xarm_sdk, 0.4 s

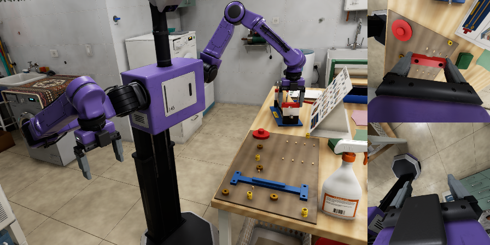R 259 -460 270, 0 0 -100, 0 -100 0, 94. L 434 419 196, 0 -1 -100, 87 50 -1, 79. Base. Camera 864 -729 661, -64 64 -42, 73 68 -9
right.set_servo_cartesian([259.0, -460.0, 270.0, -180.0, 0.0, 0.0])
right.set_gripper_position(850)
left.set_servo_cartesian([433.9, 418.6, 196.1, -179.6, 0.5, 119.8])
left.set_gripper_position(718)
base.move(0.0, 0.0, 0.0)

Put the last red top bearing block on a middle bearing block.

right.set_servo_cartesian([259.1, -460.2, 269.8, -180.0, 0.0, 0.0])
left.set_servo_cartesian([400.3, 530.1, 231.8, -179.6, 0.4, 123.8])
left.set_gripper_position(642)
